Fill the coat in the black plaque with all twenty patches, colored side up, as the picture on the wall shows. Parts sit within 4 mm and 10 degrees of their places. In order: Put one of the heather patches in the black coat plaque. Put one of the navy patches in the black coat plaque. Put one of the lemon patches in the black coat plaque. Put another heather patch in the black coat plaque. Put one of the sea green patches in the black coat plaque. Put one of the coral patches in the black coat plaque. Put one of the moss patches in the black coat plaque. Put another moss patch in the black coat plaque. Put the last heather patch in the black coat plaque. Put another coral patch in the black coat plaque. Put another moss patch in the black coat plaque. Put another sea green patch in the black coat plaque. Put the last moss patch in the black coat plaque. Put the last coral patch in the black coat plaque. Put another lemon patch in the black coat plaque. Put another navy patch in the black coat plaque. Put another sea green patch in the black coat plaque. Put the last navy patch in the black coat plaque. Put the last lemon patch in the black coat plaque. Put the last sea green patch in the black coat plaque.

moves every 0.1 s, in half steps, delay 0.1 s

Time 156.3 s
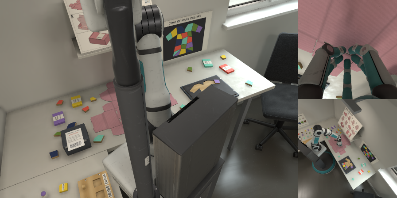C543 R476708474506600506496494600020t500482647i517494647m510514646r489515647l483494647e492568407

R368500477507492498500
R368500477507494498500
R367498481509494497500
R367498483509492497500
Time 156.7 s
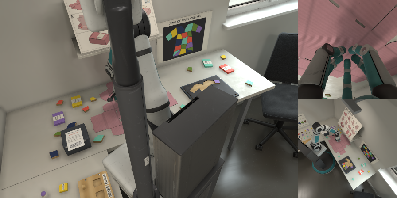C543 R448708469509599513491488599020t500482647i517494647m510514646r489515647l483494647e481570406

R366498491509492499500
R369500501507494498500
R370500512507494498500
R375498522507494498500
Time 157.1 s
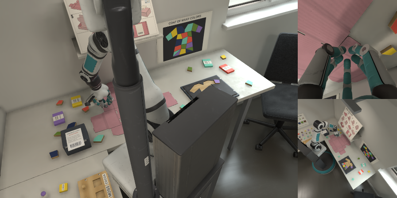C543 R419709469511597519485482597020t500482647i517494647m510514646r489515647l483494647e466576408

R394498528507494498500
R417500529507494498500
R444510523504496499500
R468516515
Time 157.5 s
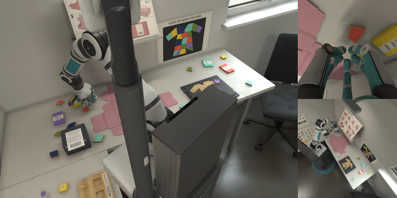C543 R399709474512596524481479596020t500482647i517494647m510514646r489515647l483494647e455585411

R489512509502498501500
hold
hold
hold
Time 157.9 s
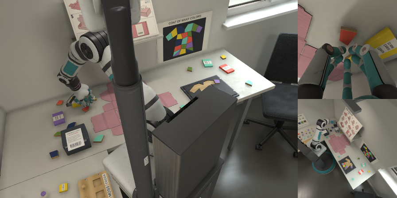C543 R397711475512596525480478596020t500482647i517494647m510514646r489515647l483494647e453586412

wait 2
R504498499
R506498500
R506498502
hold
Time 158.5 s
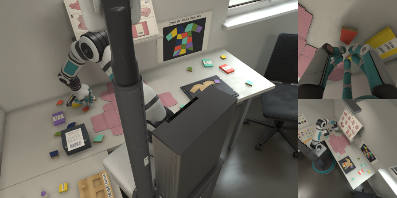C543 R398711475512596525480478596020t500482647i517494647m510514646r489515647l483494647e453586412

hold
hold
R507504511
R513512519
R511518516
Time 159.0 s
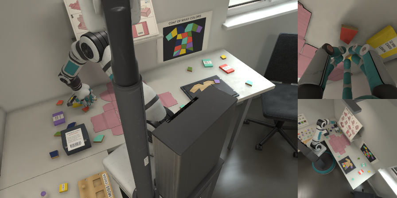C543 R399713478512596525481478596020t500482647i517494647m510514646r489515647l483494647e453587414

R506520508
R504516501
R503512499
R498504493
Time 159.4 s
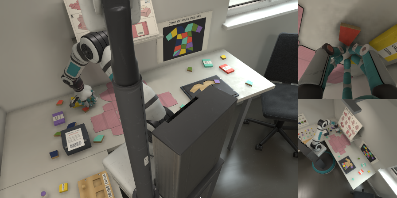C543 R399717479512596525480478596020t500482647i517494647m510514646r489515647l483494647e452589415

R494500485
R490498473
R488498466
R489498471
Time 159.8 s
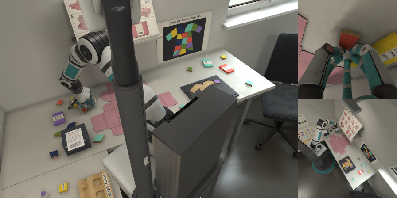C543 R397717473512596525480478596020t500482647i517494647m510514646r489515647l483494647e451588413

R493496483
R499490496
R504482506
R506468506
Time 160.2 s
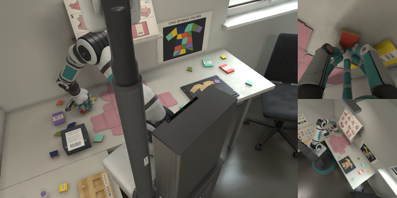C543 R396715472512596525480478596020t500482647i517494647m510514646r489515647l483494647e451587412

R506460502
R503470499
hold
hold
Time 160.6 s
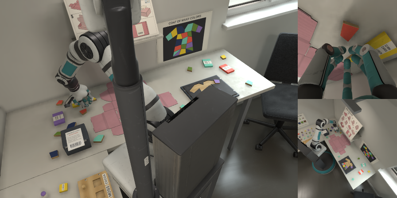C543 R396710472512596525481478596020t500482647i517494647m510514646r489515647l483494647e453585410

hold
R503492499499506502500t500499500i502500500m501501500r499501500l499500500
R501488496498514506500t500495500i505499500m503504500r497504500l495499500
R498490493495524509500t500492500i508498500m505507500r495507500l492498500
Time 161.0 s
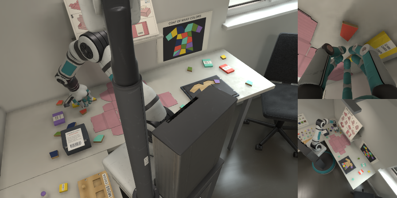C543 R396709472512596524486478597023t500480647i518494647m511515646r488515647l482494646e454584410

R495496490494534513500t500490500i510497500m507509500r494509500l490497500
R492498485491546516500i508497500
R492498480487556519500
R492498480485560518500t500498500
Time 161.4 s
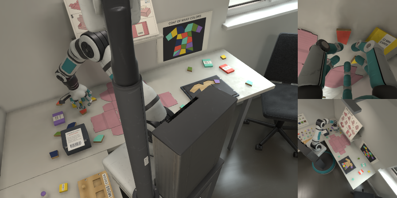C543 R394708468507599514520485597042t500471647i528491647m517524646r483524647l472491646e455584411

R494498481485558514500
R494498485486550510500
R496502488489542509500
R497510491492528506500
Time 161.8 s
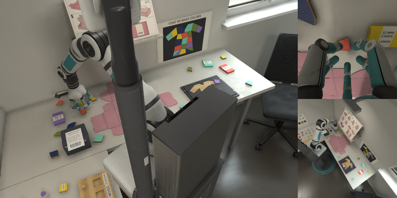C543 R392709464501600502556497583044t500470647i529491647m518524646r482524647l472491647e455585412

R500518494495516503500
R501514498
R502504501499502502500
hold
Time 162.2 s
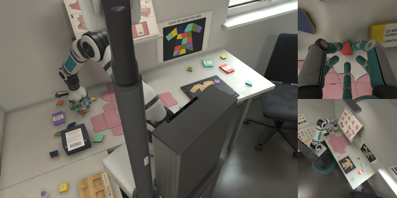C543 R391712464500600500562500578044t500470647i529491647m518524646r482524647l472491647e454586414

hold
R503514499
R503530497
R503532497
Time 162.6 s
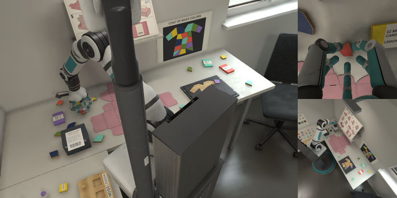C543 R392715463500600500562500578044t500470647i529491647m518524646r482524647l472491647e453587414

R503520499
R503510499
R502502501
hold
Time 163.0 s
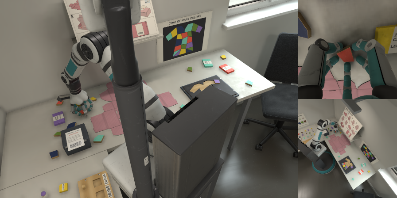C543 R392718463500600500562500579044t500470647i529491647m518524646r482524647l472491647e452589415

Rt500502500i498501500m499499500r501498500l502500500
Rt500506500i495502500m497497500r503496500l505501500
hold
Rt500506500i495501500m498497500r503496500l505502500
Rt500506500i495501500m498496500r503496500l505502500
Rt500501500i497501500r500499500l505502500
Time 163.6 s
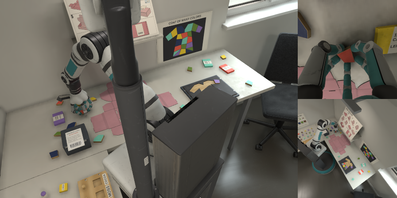C543 R392718463500600500562500579035t500476647i524492647m515521646r485521647l476492647e452589415

Ri500500499m497496500l500500499
Rt500504498i496501498m499499499r502496498l503501498
R503498499t500507497i493502497m497497498r505494497l506502497
R503488499m498498498
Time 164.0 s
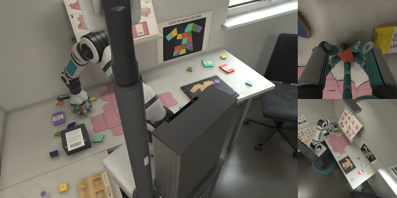C543 R392718463500600500562500579033t500477647i524493647m514519647r485521647l477493647e452589415

R502474501i494501498
R502462501t500505498l506501498
R504458499i494500498m497497498r503494497
R503470499
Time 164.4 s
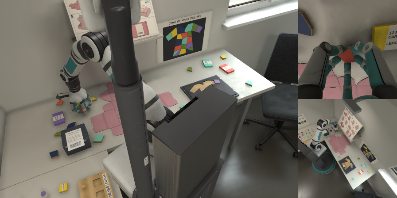C543 R392712463500600500562500579032t500478647i523494647m515519646r486521647l477493647e455585413

R502488501
hold
hold
R512498489
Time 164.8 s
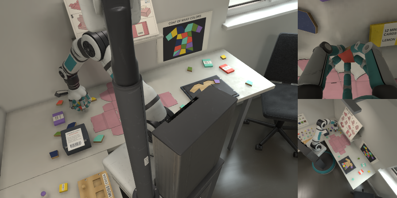C543 R392710463500600500562500579032t500477647i523493647m514519646r485521647l477493647e455585413

R525498477
R551498462
R575498458
R606496474m497498499
